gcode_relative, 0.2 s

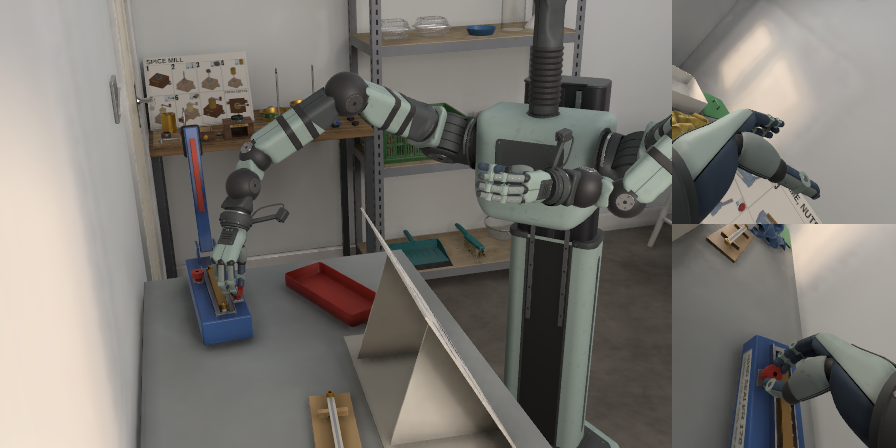R 597 -414 86, 0 0 -100, 97 24 0, 18, tips 16 21 104, 19 52 104, 6 52 104, -9 35 49. L 483 50 357, 37 -91 17, -92 -39 -10, 81, tips 13 10 103, 18 -89 104, 3 -89 105, -11 -90 102. Base. Camera 1606 510 755, -77 -52 -37, -54 84 -4

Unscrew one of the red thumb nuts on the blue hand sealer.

T1 G91 G1 X0.3 Y0.2 Z-2.5 A0.1 B0.1 C17.1 S3.6
T2 G91 G1 X0.2 Y-0.4 Z-0.1
